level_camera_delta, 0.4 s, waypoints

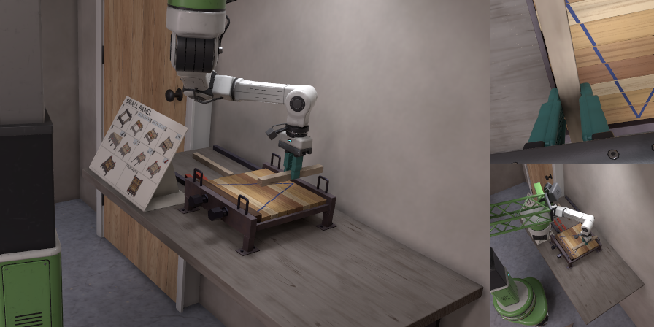R 195 645 1673, 0 100 0, -62 0 79, 21. Base. Camera 842, 3 35 94, 100 -8 0

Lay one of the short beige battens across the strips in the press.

R500520500500500500479 B500500500
